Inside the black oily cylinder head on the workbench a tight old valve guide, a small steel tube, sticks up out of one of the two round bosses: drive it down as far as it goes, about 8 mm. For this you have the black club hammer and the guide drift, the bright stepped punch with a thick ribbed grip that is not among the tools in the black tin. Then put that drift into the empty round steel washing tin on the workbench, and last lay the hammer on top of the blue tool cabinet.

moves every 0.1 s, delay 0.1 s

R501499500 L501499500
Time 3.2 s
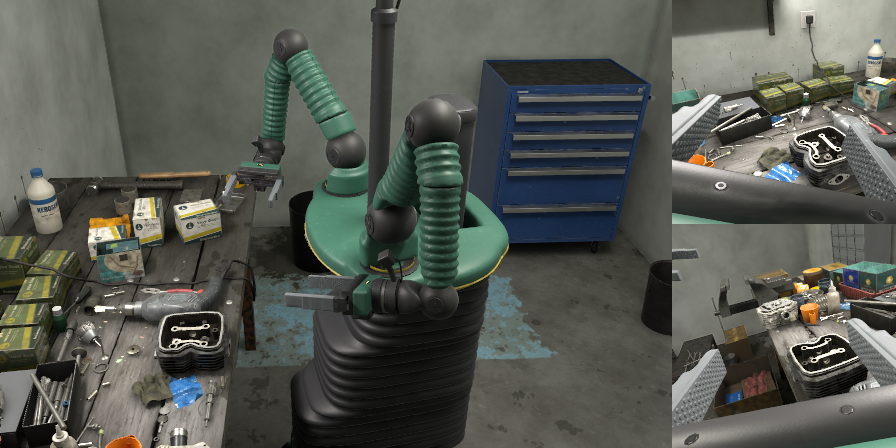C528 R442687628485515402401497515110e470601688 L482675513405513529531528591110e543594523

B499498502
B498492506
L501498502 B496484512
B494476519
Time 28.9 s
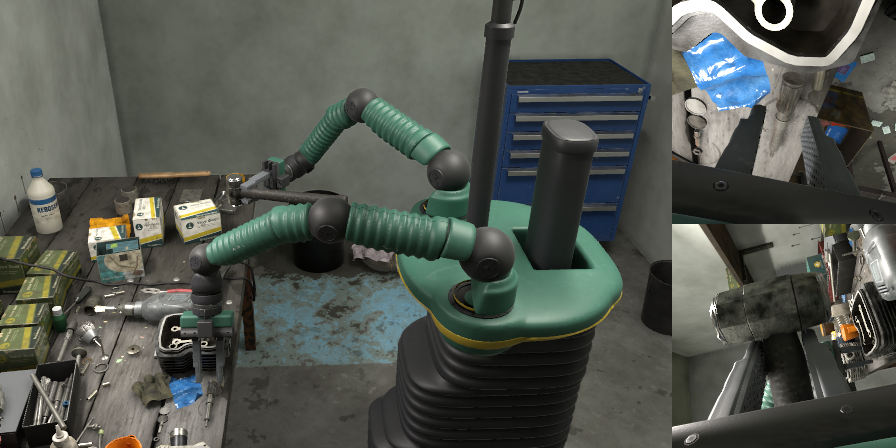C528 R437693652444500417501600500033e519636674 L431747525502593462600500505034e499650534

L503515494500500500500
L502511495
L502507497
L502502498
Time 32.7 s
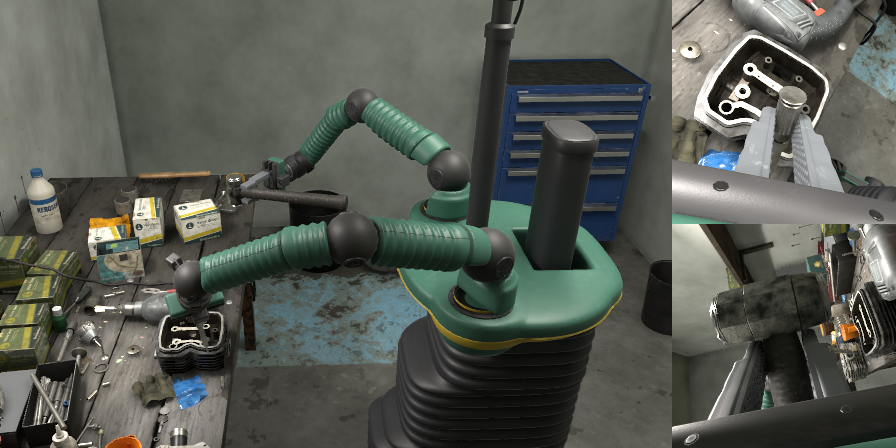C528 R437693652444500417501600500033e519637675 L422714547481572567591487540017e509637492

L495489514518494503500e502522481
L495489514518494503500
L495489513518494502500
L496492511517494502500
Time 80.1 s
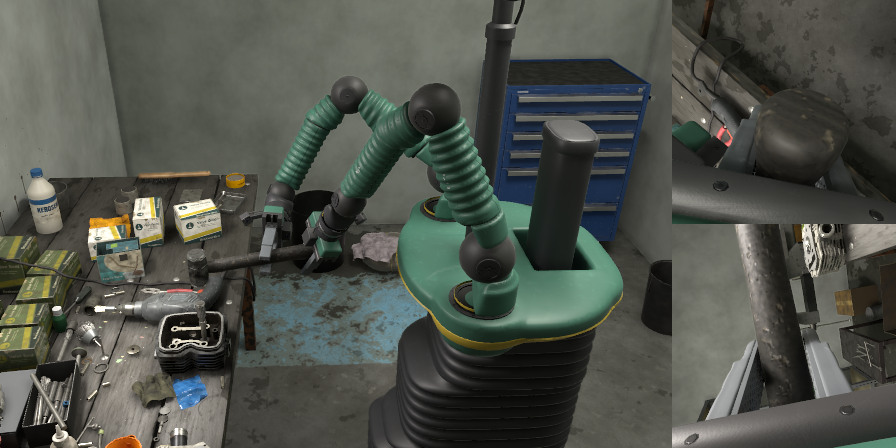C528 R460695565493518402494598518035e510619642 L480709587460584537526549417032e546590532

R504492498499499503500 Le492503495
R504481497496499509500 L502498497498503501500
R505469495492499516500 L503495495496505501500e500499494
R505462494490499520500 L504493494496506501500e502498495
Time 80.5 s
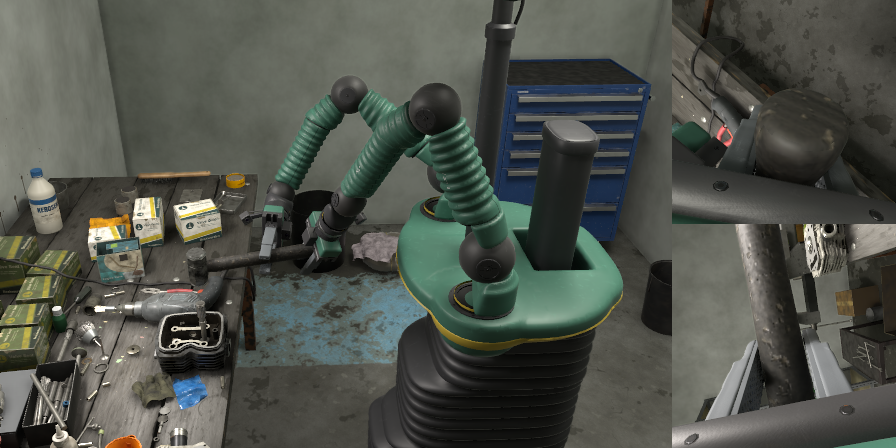C528 R460692564492515401488598515035e511618643 L480708587460584536524547415032e547590531

R504473495492499514500 L504501494497504500500
R499546497501499489500 L498544494499498498500
R496607499509500468500e459569489 L493579494501492495500
R497551501505501484500e482530494 L494537496501496497500
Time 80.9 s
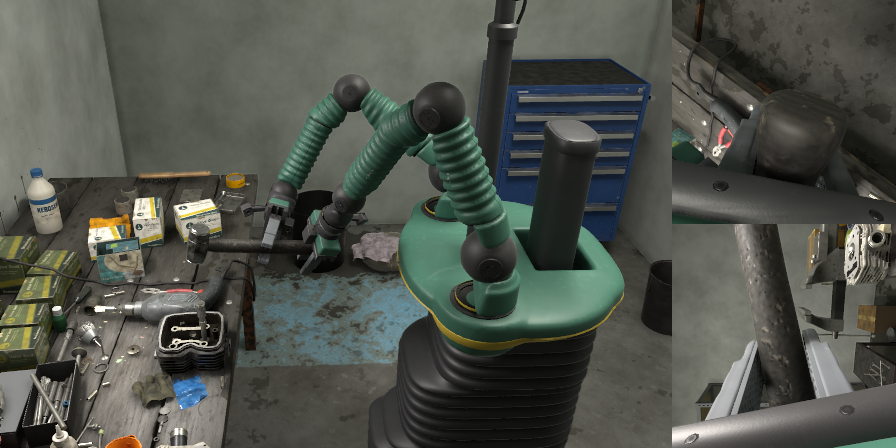C528 R461698562494510401486598511035e503632642 L481717585461586534524545414032e536596536

R502442501496501517500e519465504 L501467500499505502500
R511408501494501526500e530449506 L513440500498506503500
R516432496494498520500 L518466499499504503500
R504533497503499490500 L505529497501496498500
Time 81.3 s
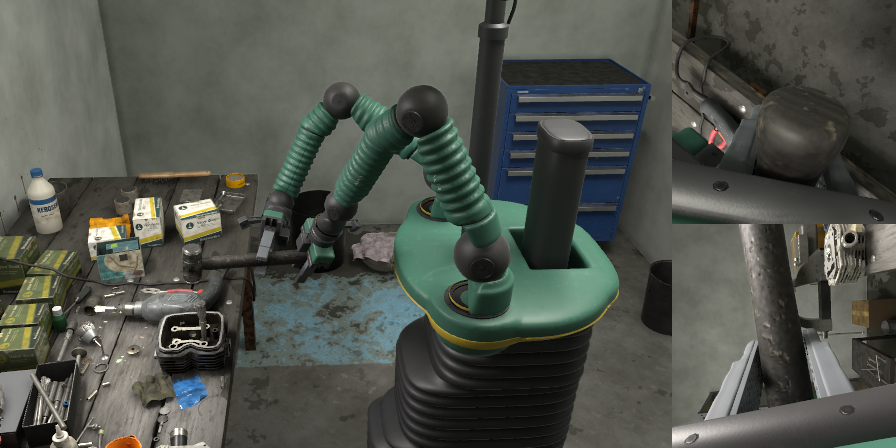C528 R461687562492506400475597508035e511618644 L480709585461586534519543412032e548590531

R489606500509500467500 L490576496503491494500
R488554502504500484500 L489539498501496497500
R499442502494500517500e518468505 L500468502499505502500
R512407502493501526500e530448505 L516438501498506504500
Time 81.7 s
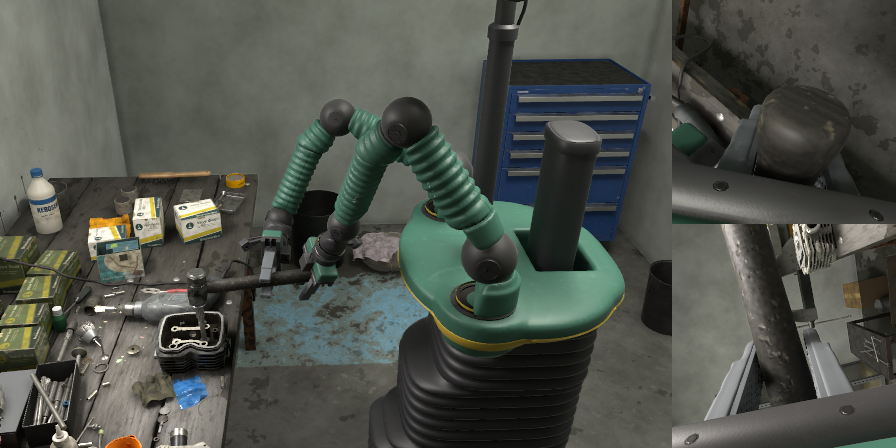C528 R457706562494512401492599512036e506626644 L476722585462587533526544414032e541593534

R518430497494499519500 L522465500
R504533497503500490500 L507530497502496499500
R487607499509500467500 L490577495503491495500
R486554501504500484500 L489539498501496497500
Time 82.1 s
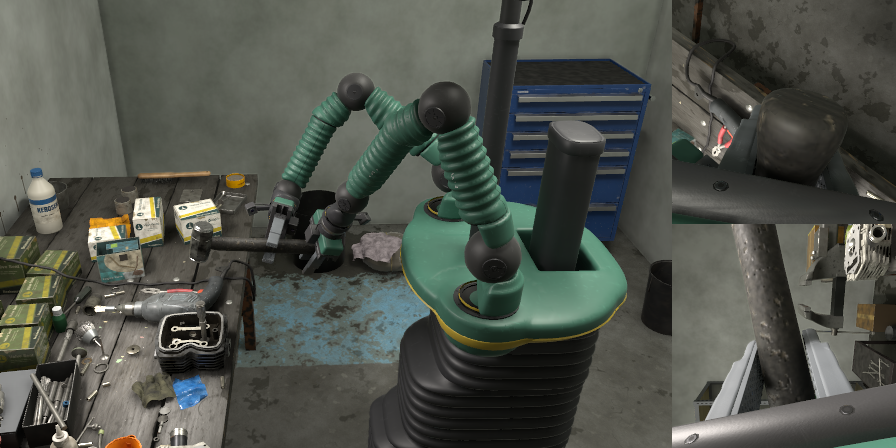C528 R463698562493511401486598512035e503631642 L482717584461586533524544414032e536596536

R498442502494500517500e518468504 L501469502499505502500
R512407502493501526500 L517438502499506503500
R519430496494499520500 L522465500499504504500
R504533496503500490500 L507530497502496499500
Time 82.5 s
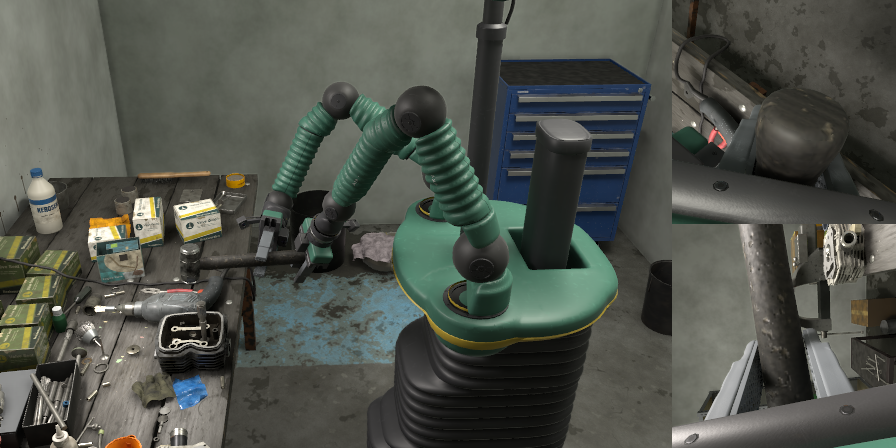C528 R461686563492506400475596508035e511618644 L480708585461586534519543412032e547589531

R487607499509501466500 L490577496503491495500
R485555502504501482500 L489540498501496497500
R497444502494500516500e518468504 L501469502498505502500
R512406502493501527500e529448504 L517439502498506504500
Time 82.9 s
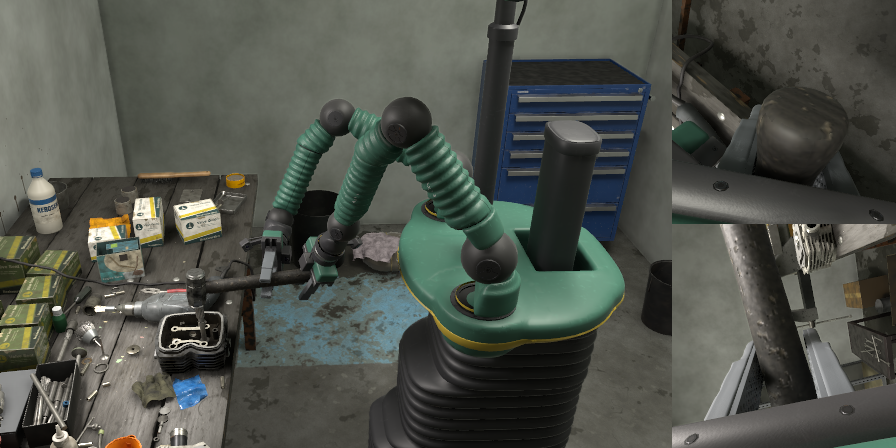C528 R457706562494512401493599512035e506626644 L476722585462587533526544414032e541593534

R519429496494499520500 L523464500
R504535496503500490500 L507530497502496499500
R486608499509500465500 L490578495503491495500
R485554502504500482500 L489540498501496497500
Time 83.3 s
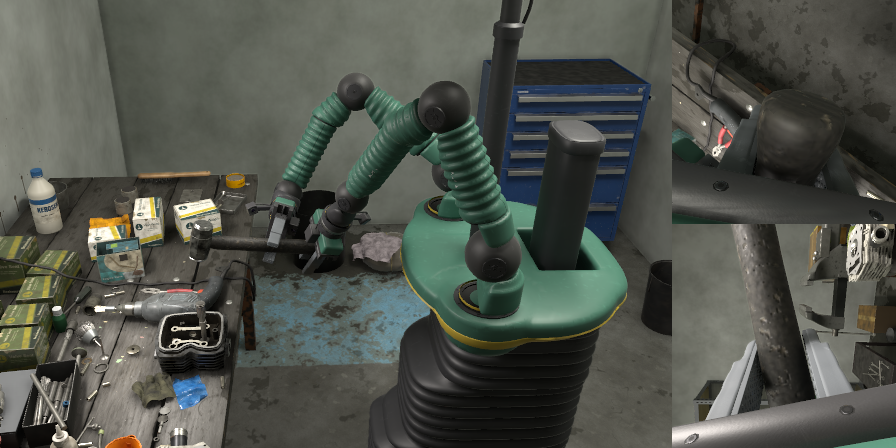C528 R463698562493510401485598511035e503632643 L482717584461586533524544414032e535596536

R497441502495501517500 L501469502498505502500
R512406502494502527500 L517439501498506504500
R519429496494499520500 L523465500
R504532496502499490500e482528494 L507530497502495498500
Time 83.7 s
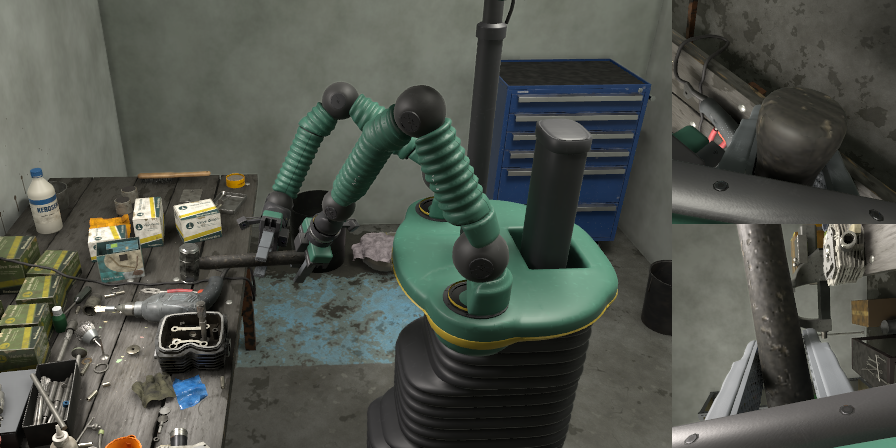C528 R461687563492506401475596508035e511618645 L480708585461586533519543412032e547589531

R486606498509500466500e460567487 L489578496503491494500
R485554501504500483500e481532495 L489541498502496497500
R498442501494500517500e519467506 L502469502499505503500
R512406502494502527500e531447507 L517439501498506504500
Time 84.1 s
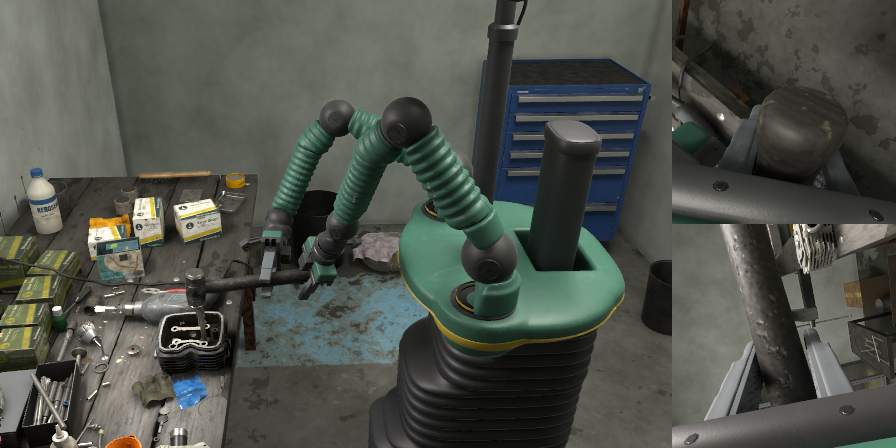C528 R457706562494511401493599512035e505627644 L476722585463587533526544414032e541593533

R519428497495499520500e519470502 L523465500
R504531497503499490500e483526496 L507530497502495499500
R487607499509500466500e460567489 L490578496503490495500
R485554501504501483500 L489541498501495497500
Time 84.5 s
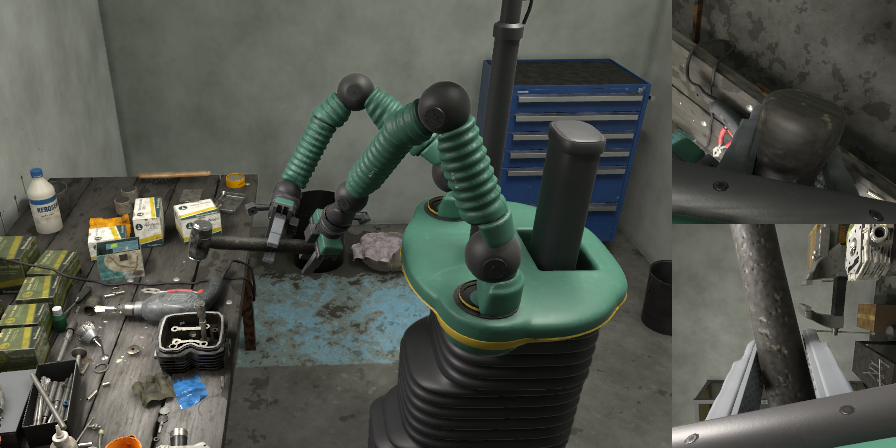C528 R463698562494510401485598511035e503632642 L482716584461586533524544413032e536596536

R497441501495501517500 L502469502499505502500
R512405502494502527500 L518438501499506503500
R519419496493499524500 L524457500499505504500
R508457497496499513500 L514484498
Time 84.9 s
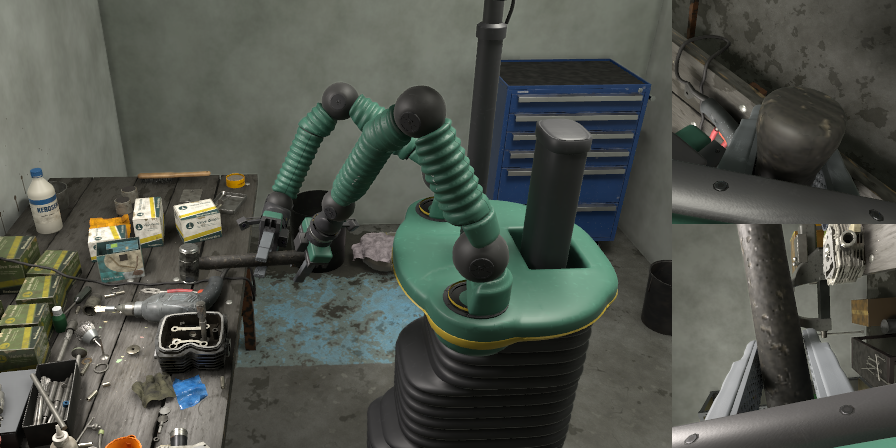C528 R461687563492506400475596508035e511617645 L480708585461586534519543412032e548589530

R492484499498500505500 L501501500
hold
R495493501
hold
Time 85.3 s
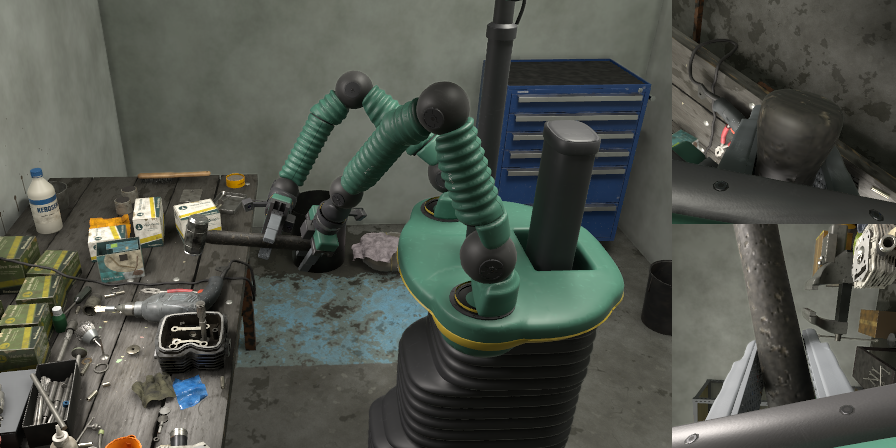C528 R460683562492504400470595506035e512617645 L479706585463586534519543412032e549589530

R502527500502500491500 L508527499502496500500
R496599500509500468500 L499574497503491497500
R493593501509500470500 L495567497502492497500
R497491502499501502500e503494499 L498501500500501501500
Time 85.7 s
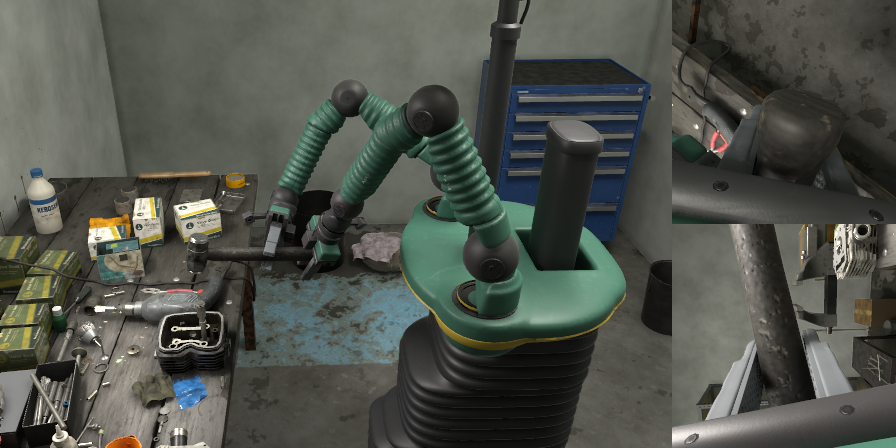C528 R461707562495512401495599513035e502634643 L480722585462587533527544414032e534597537

R505418502496502524500 L509449502499505503500
R514409497493500526500 L519448499498506503500
R511478496498499506500 L514497498501500501500
R494582498507500473500 L497563497502492496500
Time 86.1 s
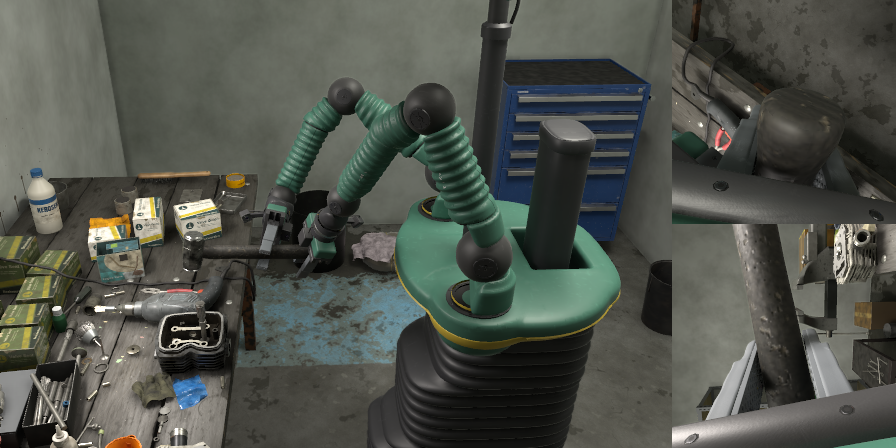C528 R462685563492505400473596507035e510619644 L481707586461586534519543412032e546590532

R486589501508500472500 L489566497
R492493502499501501500 L495502500500500500500
R504419504496502524500 L510447503499506504500
R516406499493500526500 L522445500499506504500
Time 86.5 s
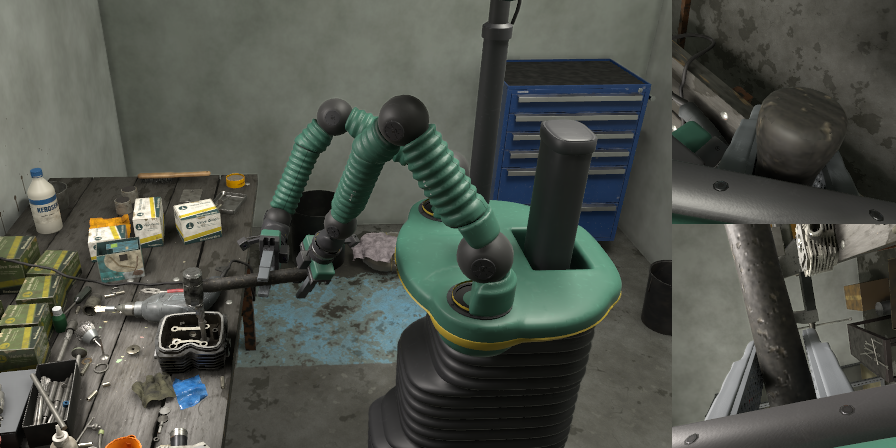C528 R457702564492510401489599511036e508623645 L476717586463587533525544414032e543591533

R512476496498499507500e502496497 L515496499501500502500
R494582497507500475500e466554489 L497563495502492496500
R485591500508501472500 L488567496
R491494502500501502500 L495502499499501500500
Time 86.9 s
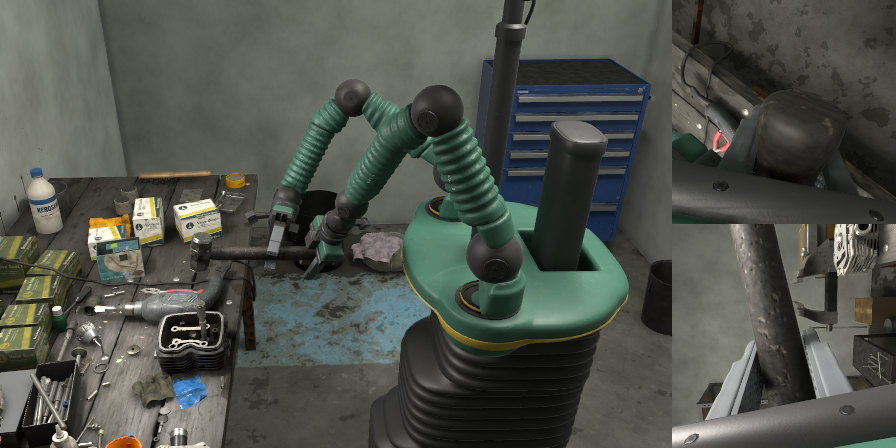C528 R462707562495512401495599512035e502634643 L480722585462586533527545415032e534597537

R504419503496501525500 L510447503498506503500
R516405499492500526500 L522445501498506504500
R512476496498499507500 L515496499501500501500
R494582497507500475500 L497563496503492496500
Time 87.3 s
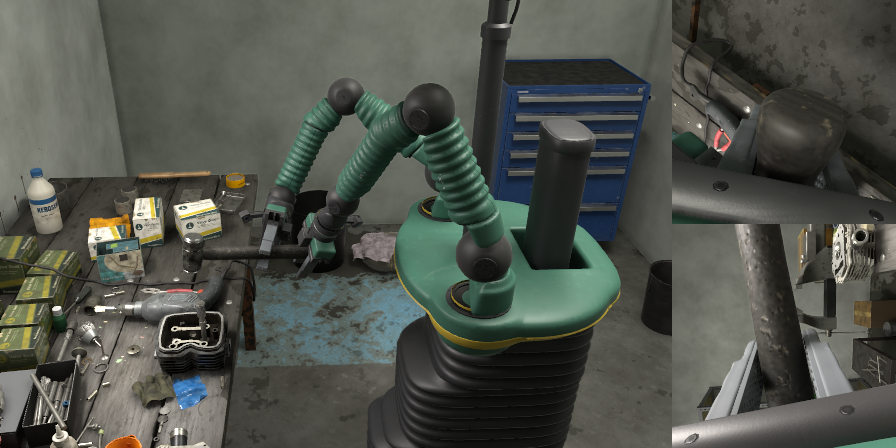C528 R463685563492505400473596507035e510619645 L481707586461586534518543412032e546590532

R485591500508500472500 L488566496502492496500
R491493502498501502500 L494501500499501500500
R504418504495502524500e528449505 L510447503499506503500
R516405499493501526500e529451501 L522445500499506504500
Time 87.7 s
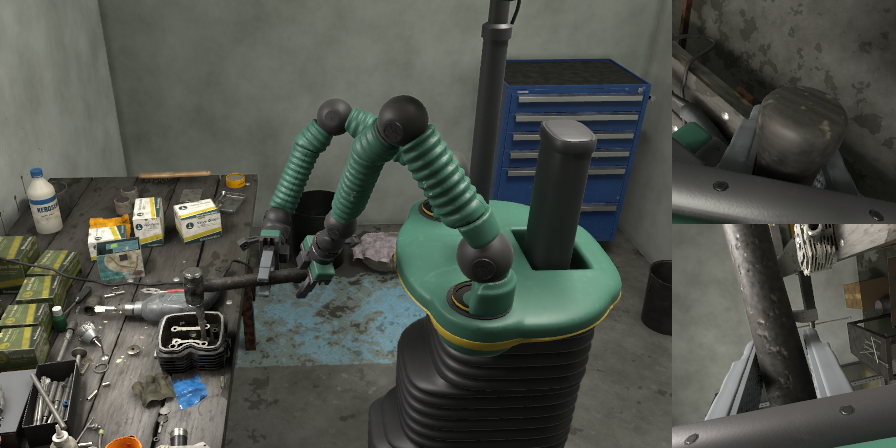C528 R457702564493509401488599510037e507624645 L476717586463587533524544413032e543591533

R514437495496500518500 L519471499500503503500
R499472498498500509500 L507492498
hold
hold
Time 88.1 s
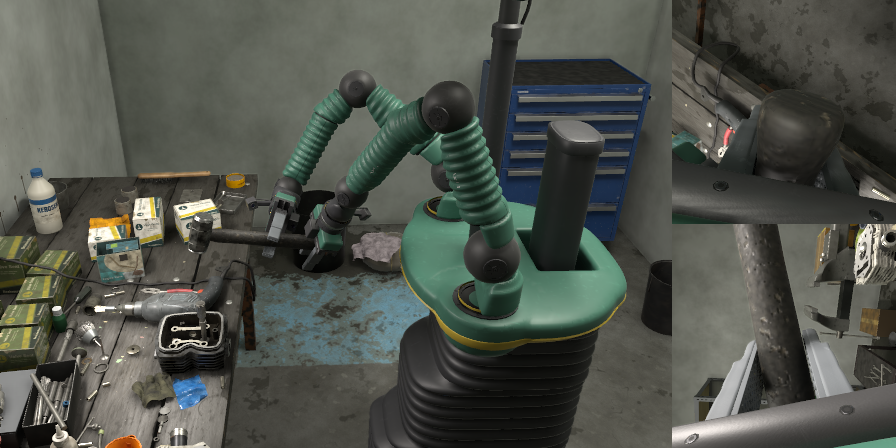C528 R462682562492503400470595506035e512617645 L481705585461586534517543411032e549589530

hold
R500497499500500499500 L506505498501497501500
R495507497502500494500 L501509496502496500500
R489516496503500491500 L495513494502496500500
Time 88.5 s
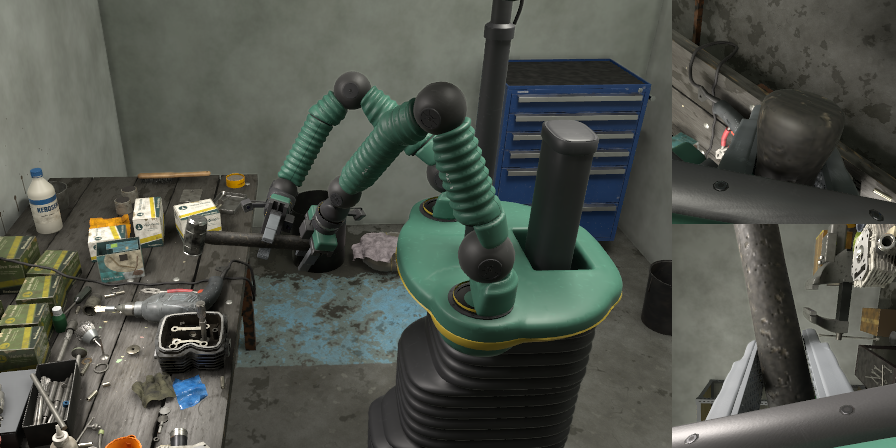C528 R461684563492505400474596506035e510618644 L480706586462586534519543412032e547590530

R487517495503500490500 L492514493501496500500
R489516496503500490500 L493513495501497499500
R493512496503500492500 L495510496501497500500
R498505497502500496500 L499507497
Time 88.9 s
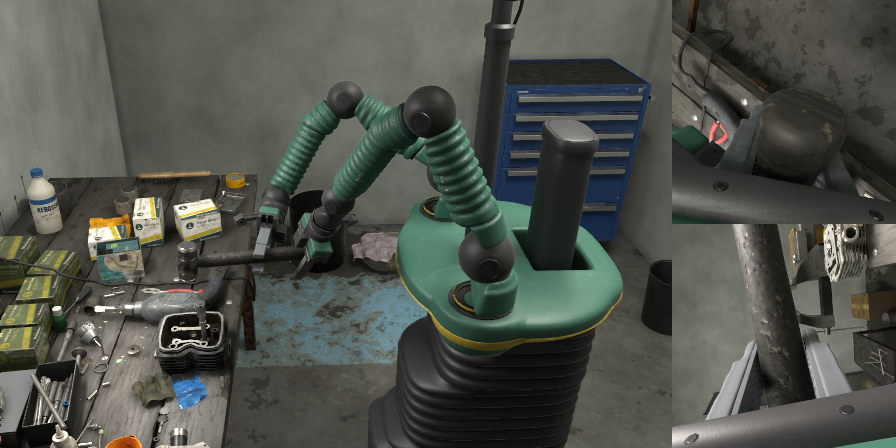C528 R455694561494512401492599512035e506624642 L475710583463587533526544414032e542592531

R501497498500500500500 L502504498500500501500
hold
hold
hold
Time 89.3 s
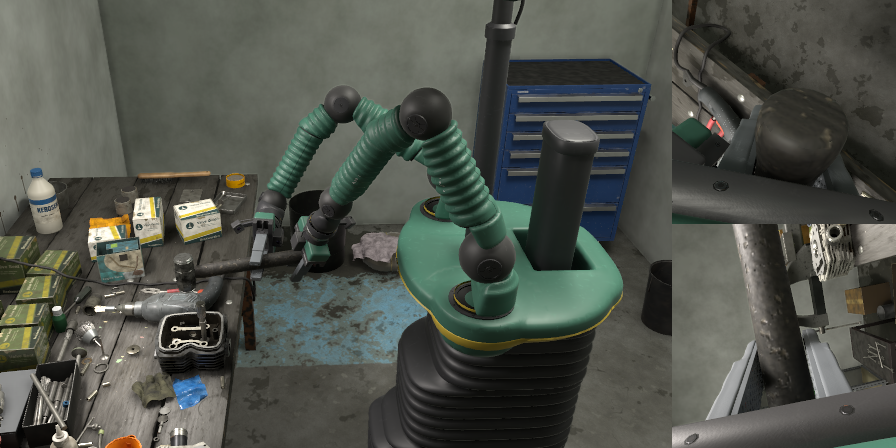C528 R455696561494513401495599514035e506625641 L474711583462587532526544414032e542592531

R502493498492500499510
R501491498486500497504
R495494498489500498500
R488492495
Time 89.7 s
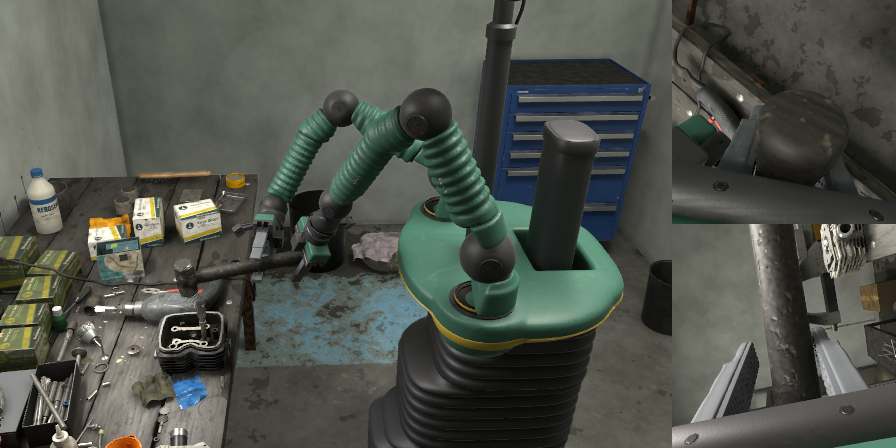C528 R455696561494502400499600502044e503631644 L474711582462587533527544414032e542592530

R479493492
R472494491500499501500
R467494490
R463495490500501501500
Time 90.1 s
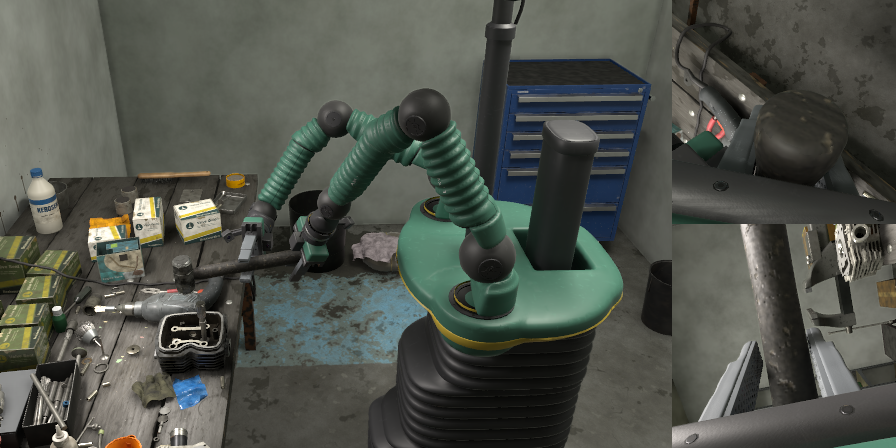C528 R445695558495500400500600500042e500638640 L474711583462587533526544414032e541592530

R464496491
R466496491500501501500
R472496492500501501500
R481495494
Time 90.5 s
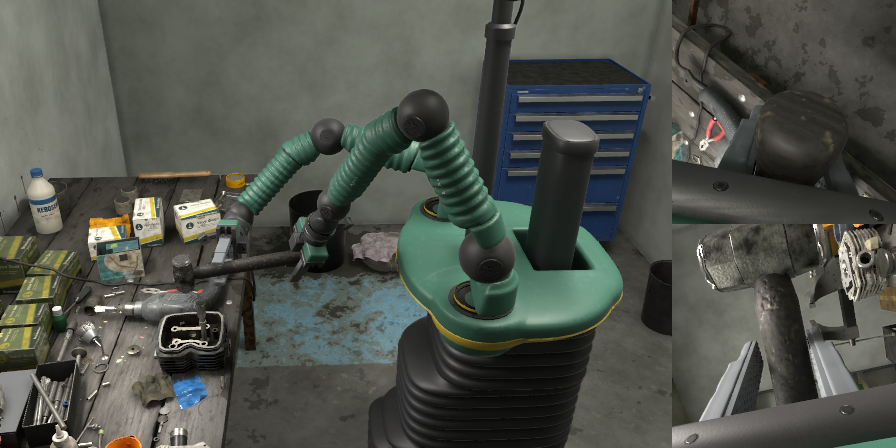C528 R431695555496500400500600500041e496648634 L474712583462586533525544414032e541592530

R491496497 L506501500
R497496499
hold
hold
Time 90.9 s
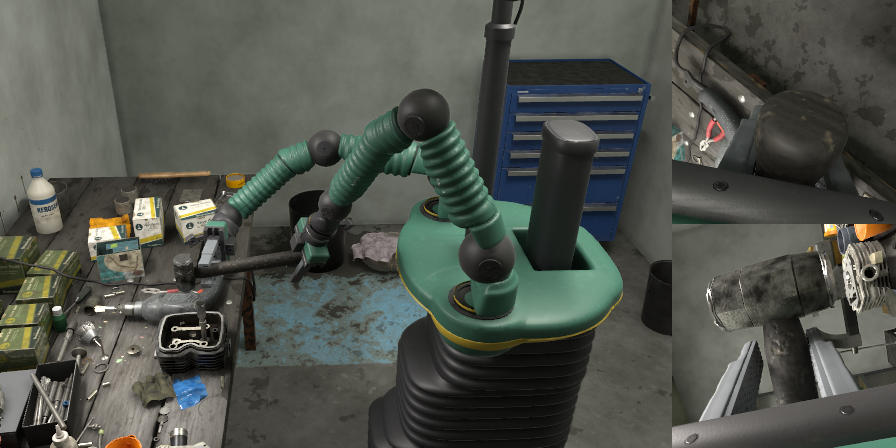C528 R428695554496500400500600500041e495650633 L474712583462586533525544414032e541592531

hold
R498496501
R495496502
R493496503
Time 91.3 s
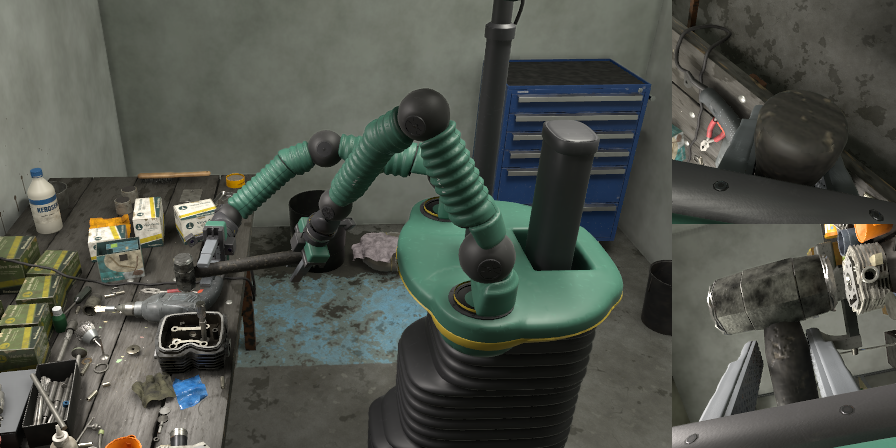C528 R426695554496500400500600500041e495652633 L474712583462586533525544414032e541592531

R494496503
R497497503
hold
R501496501
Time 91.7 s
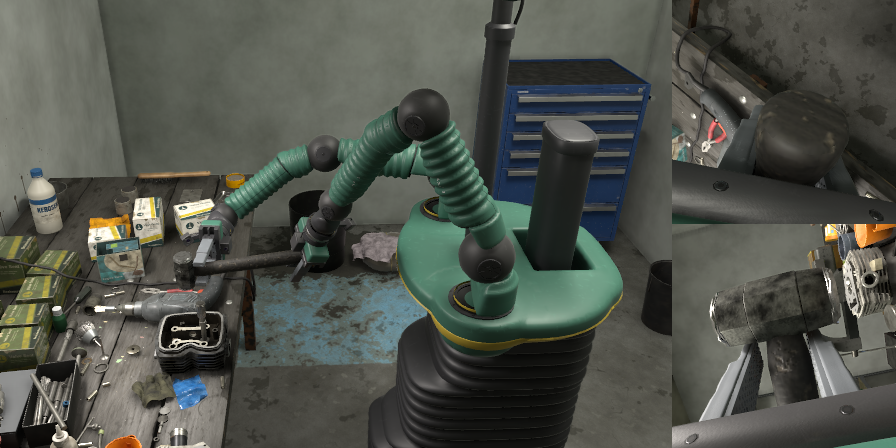C528 R425695555496500400500600500041e495654632 L474712583462586533524544413032e541592530

hold
hold
R500498500501500500460
R500499500
hold
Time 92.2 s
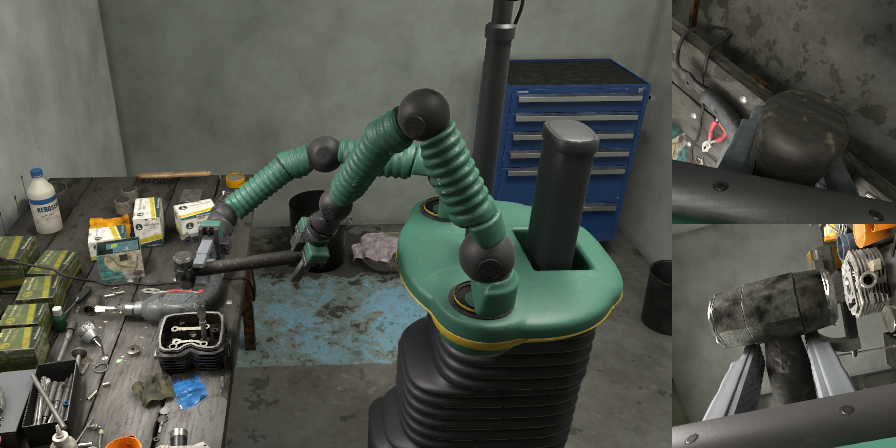C528 R424695555496500400500600500033e495655632 L474712583461586533524544413032e541592531

R501497501
hold
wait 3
L504501498500498499526
hold
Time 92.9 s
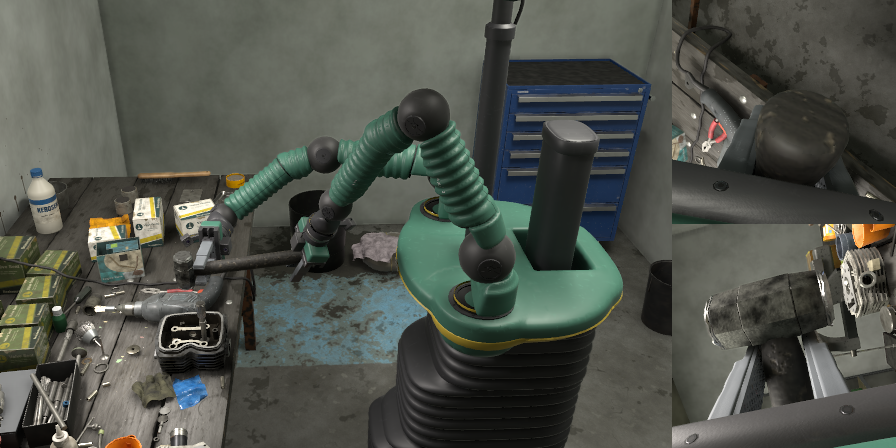C528 R424696555496500400500600500033e495655632 L474712583462586533524544413032e541592530

hold
L503499500
hold
hold
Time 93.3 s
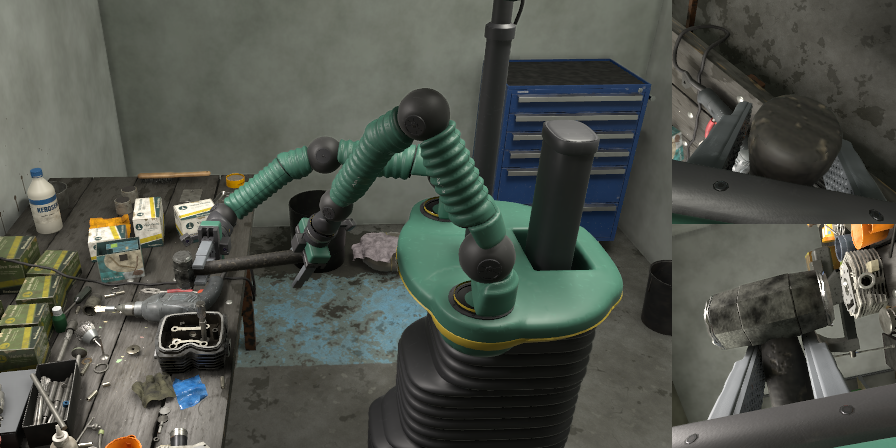C528 R424696555496501400500600501033e495655632 L475712583462586533526544414058e541592531

L502498499
hold
L503495498
L504488496
L505477490
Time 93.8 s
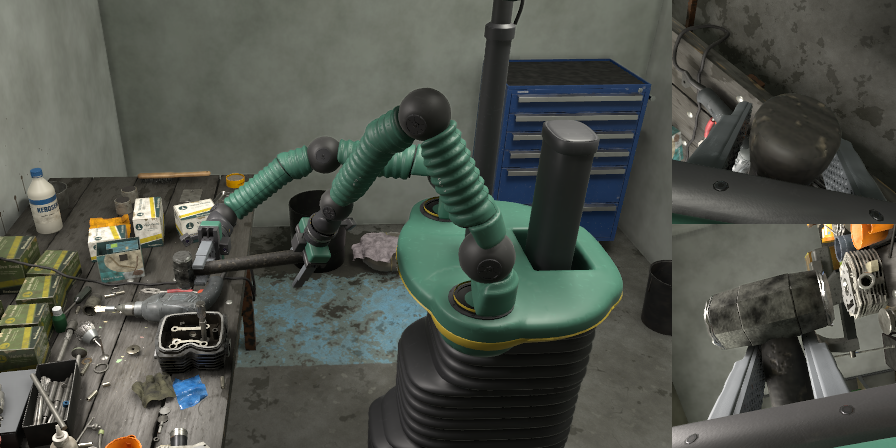C528 R424696555496501400500600501033e495655632 L475711582462586533526544414058e543591530

L507466484
L508457479
L509453477
R504495502 L505457478499502500500
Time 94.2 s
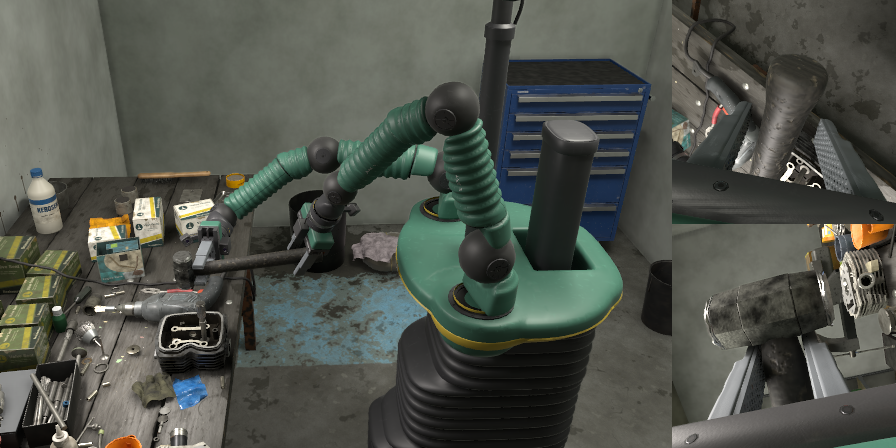C528 R424696555496501400500600501033e495655632 L477695574461586532526544414058e558586524

R505495507499501501500 L497466481497504500500
R507495517499502500500 L486478485495508500500
R511496526500503500500 L474491487493512501500
R514496536500504500500 L466500487491514501500e456512476
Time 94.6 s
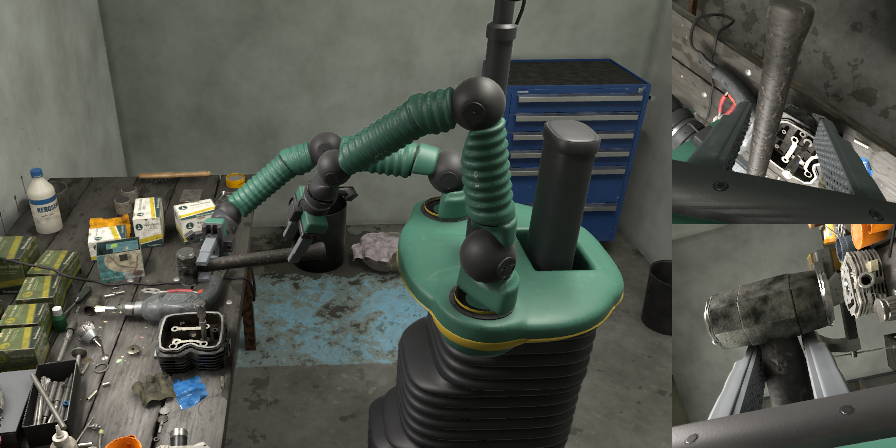C528 R426695562492500400500600500033e496650637 L471686568464588531516538409058e559586522

R518495543500504501500 L463504487490515501500
R520494548500504501500e513479526 L463504488489515502500
R521494549500505500500 L464504489489515502500
R521495550500505500500 L464504489489515502500
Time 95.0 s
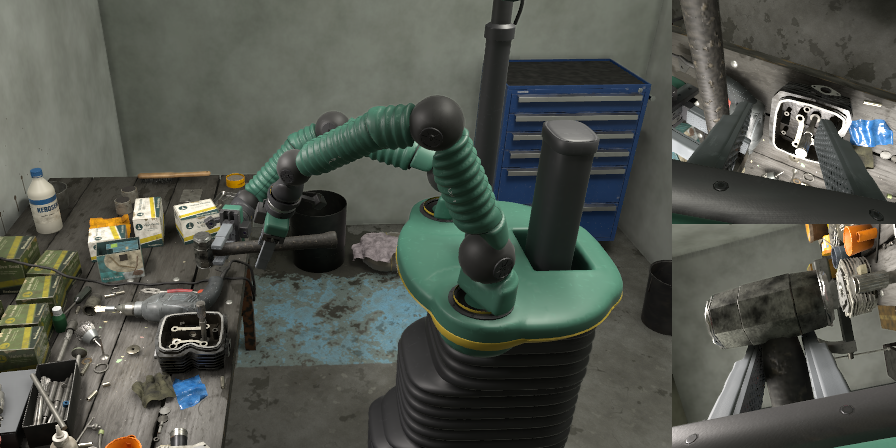C528 R433695581484500401500600500033e501641649 L455688563470592524495524403058e541593515

R521495550500504500500 L463504488489515502500
R521495549500504500500 L463504488489515503500
R521493548500505501500 L463504488490515503500
R521493549500505501500 L466508490491513502500
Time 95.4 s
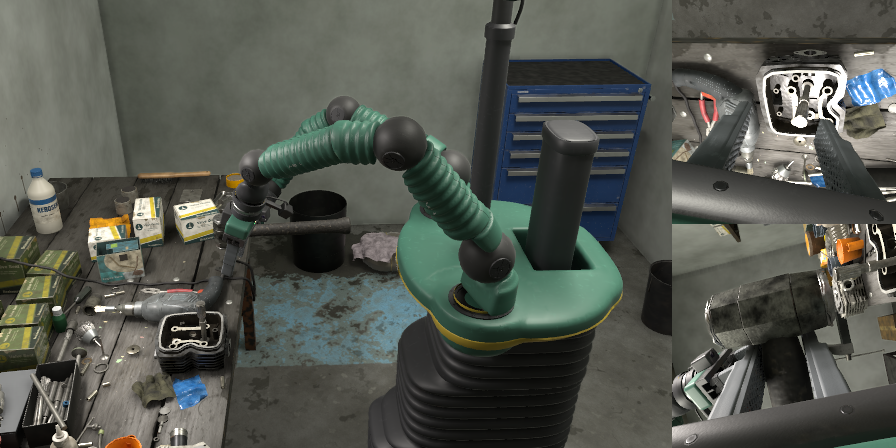C528 R440694602477500403500600500033e508635660 L439691558472595516473509404058e526602515

R521494549500505500500 L470515492492511502500
R519495545500504500500 L475524496494507502500
R517496539500504500500 L481533501497504502500
R514496530500503500500 L488533502
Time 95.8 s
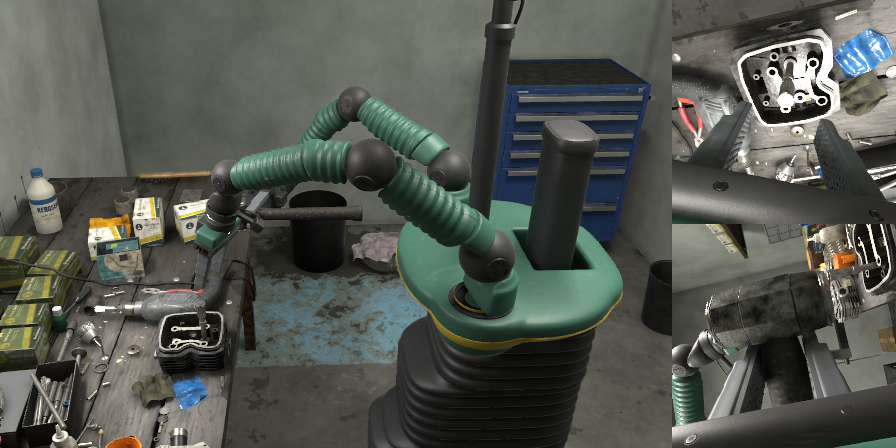C528 R447694621470501405500600500033e515633668 L427701557473596511462500408058e515613518

R511496519 L494524502
R507495509500501501500 L498513501
R504495502
hold
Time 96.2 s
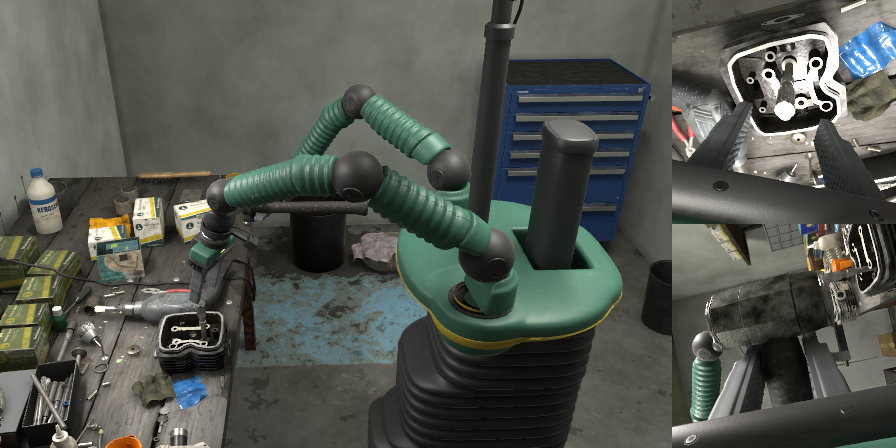C528 R449693627468500405500600500033e518632670 L425709558473596511461500408058e512618519

hold
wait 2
R502496498 L503498498
hold
hold
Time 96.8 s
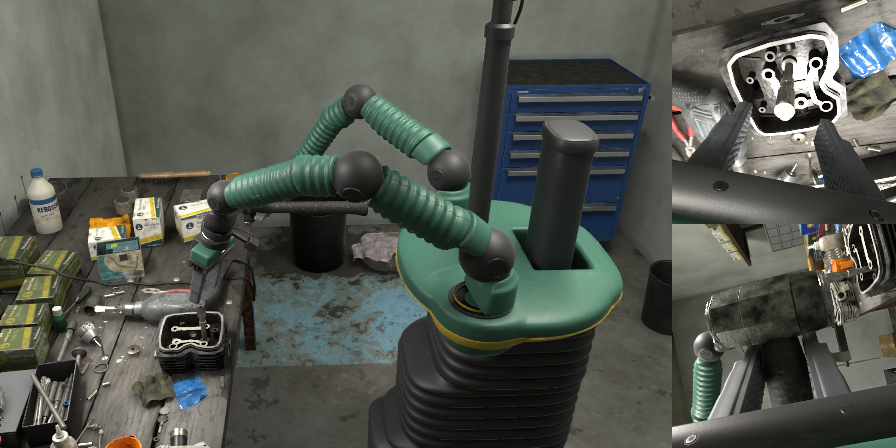C528 R449694627468500405500600500033e517632670 L425709557472595511462500408058e512617519

hold
R502496498 L500504499500500500482
L498512500
L496521501
L495525502500500500500
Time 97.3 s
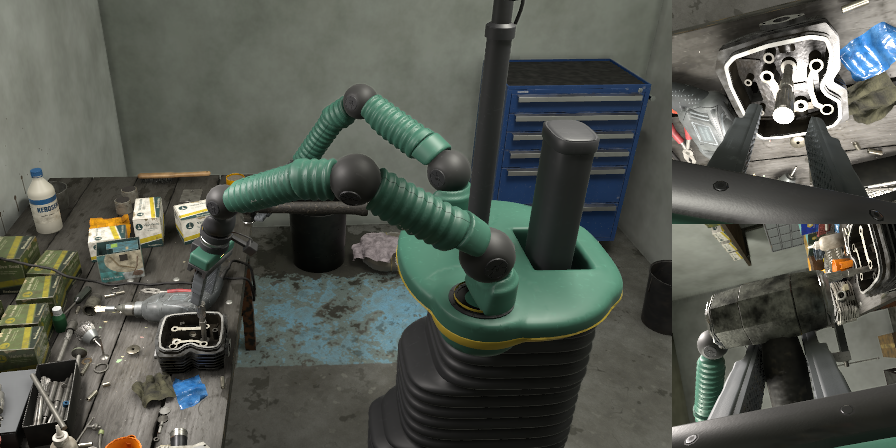C528 R449694627468500405500600500033e517632670 L423714558473596511462500408040e510621520

L495522502
L497516501500500500500
L500508500
hold
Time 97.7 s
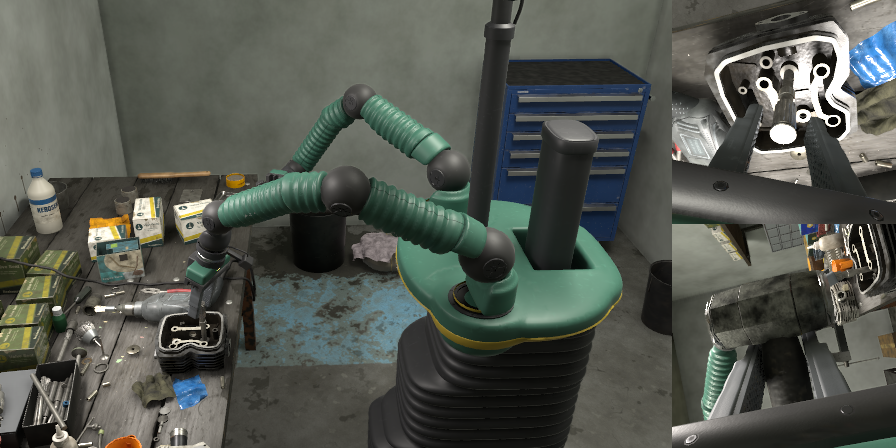C528 R449694627468500405500600500033e517632670 L421722559473596511462500408040e506626521

hold
hold
hold
L502498498501500500460
hold
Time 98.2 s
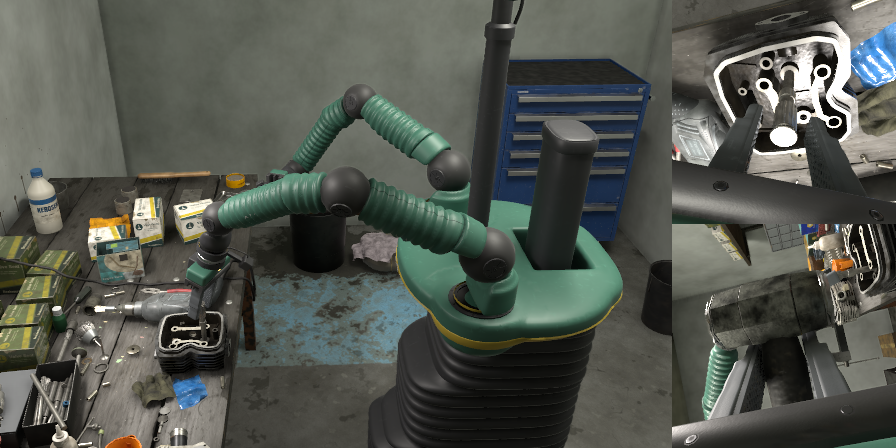C528 R449694627468500405500600500033e517632670 L421722559473596511462500408039e506626521

hold
hold
hold
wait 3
L502494499
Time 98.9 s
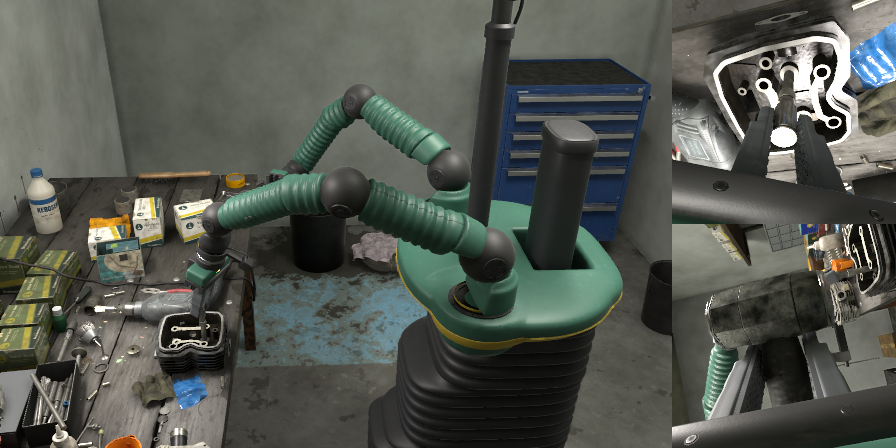C528 R449694627468500405500600500033e517632670 L421722558473596512462500408020e506626521

L502490499
L502483499e501499498
L503476499e502496497
L504466496500502500500
